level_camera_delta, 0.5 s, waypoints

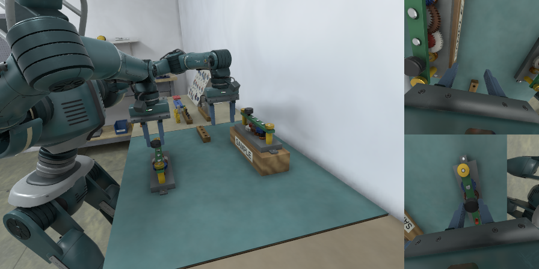R -166 263 624, 0 100 -1, -98 0 -22, 30. L 53 258 760, 0 100 0, -98 0 -21, 60. Base. Camera 384, -3 37 93, 100 8 0

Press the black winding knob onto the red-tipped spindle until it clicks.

R484510578500500500470 L499500500
